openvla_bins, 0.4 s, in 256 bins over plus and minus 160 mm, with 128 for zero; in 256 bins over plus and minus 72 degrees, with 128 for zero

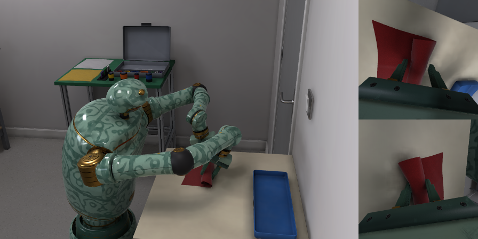R 120 229 1595, -38 80 47, -91 -42 -4, 36. L 134 176 1701, 29 88 38, 94 -19 -27, 54. Base. Camera 933, -3 -90 -44

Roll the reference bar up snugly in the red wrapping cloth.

126 128 128 121 145 93 66 131 122 124 135 111 163 124 128 128 128
